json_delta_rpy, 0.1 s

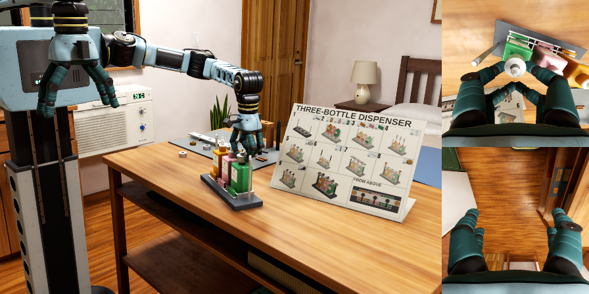R 555 -125 383, 0 0 -100, 0 100 0, 112, tips 19 -66 131, 19 66 131, -19 66 131, -19 -66 131. L 504 403 146, 1 0 -100, -100 5 -1, 24, tips 19 20 130, 19 -20 131, -19 -4 126, -19 5 126. Base. Camera 1315 -444 548, -70 64 -31, 67 74 1

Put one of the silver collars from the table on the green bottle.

{"left": {"grip": 0.08, "thumb": {"thumb_x": 0.2, "thumb_y": 10.9, "thumb_z": 6.4}, "index": {"index_x": 0.0, "index_y": -15.5, "index_z": 13.5}, "middle": {"middle_x": 0.0, "middle_y": -9.5, "middle_z": 8.5}, "ring": {"ring_x": 0.0, "ring_y": 9.9, "ring_z": 8.0}}}
